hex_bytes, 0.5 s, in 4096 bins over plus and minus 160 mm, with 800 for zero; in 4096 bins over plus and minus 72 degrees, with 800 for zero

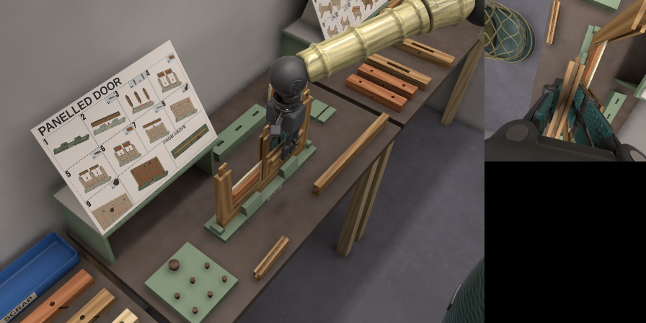R 105 929 869, 1 100 2, -78 0 63, 21. Camera 1187, 0 75 66, 100 0 0

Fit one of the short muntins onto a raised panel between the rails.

B11B4D5B380479280FFFF
